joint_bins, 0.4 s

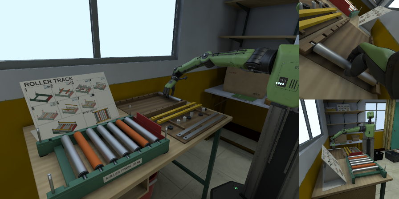R joints -55 88 36 65 73, 246 -707 35, 0 0 -100, 95 32 0, 29, tips 15 23 125, 21 67 125, 4 67 126, -13 66 122. Torso joints 642. Base. Camera 894 349 445, -38 -86 -34, -92 39 4

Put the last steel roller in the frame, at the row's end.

128 128 128 128 128 30 130 147 121 127 115 124 128 123 126 129 127 128 128 128 128 128
